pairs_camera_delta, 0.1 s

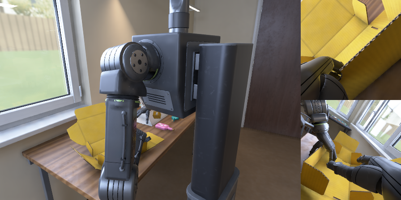R -45 139 1032, -11 99 -1, -81 -10 -58, 53, tips 65 47 88, 21 113 89, 3 112 99, -12 103 97, -27 92 83. L -122 299 873, -2 95 31, 70 24 -67, 77, tips 13 3 104, 18 -86 105, 3 -87 105, -11 -86 102, -24 -85 87. Base. Camera 552, -1 -96 -29

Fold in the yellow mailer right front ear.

R: position x=+0 y=+0 z=+0 grip=-29 thumb thumb_x=-17 thumb_y=+41 thumb_z=-25 index index_x=+1 index_y=+7 index_z=-7 middle middle_x=+0 middle_y=+16 middle_z=-12 ring ring_x=-3 ring_y=+16 ring_z=-11 little little_x=-6 little_y=+11 little_z=-10 | L: position x=+4 y=+9 z=+0 rotation rx=-1.5 ry=+1.3 rz=-1.7 grip=-15 thumb thumb_x=+0 thumb_y=+0 thumb_z=+0 index index_x=+0 index_y=-1 index_z=+0 middle middle_x=+3 middle_y=+24 middle_z=+1 ring ring_x=+0 ring_y=+0 ring_z=+0 little little_x=+0 little_y=+0 little_z=+0 | base forward=+0 left=+0 turn_left=+0.0
